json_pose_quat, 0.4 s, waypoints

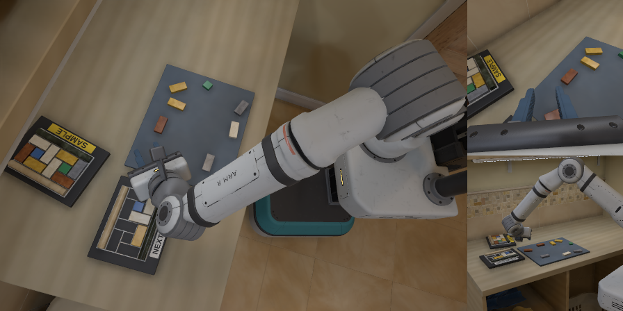R 678 92 82, 37 -72 -59, -89 -46 0, 33. Camera 592 313 733, -16 -32 -94, -99 1 16
{"arm": {"position": [0.678, 0.092, 0.082], "rotation": [0.237, 0.762, -0.461, 0.387], "gripper": 0.033}}

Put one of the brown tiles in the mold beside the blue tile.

{"arm": {"position": [0.667, 0.043, 0.076], "rotation": [0.317, 0.643, -0.616, 0.327]}}
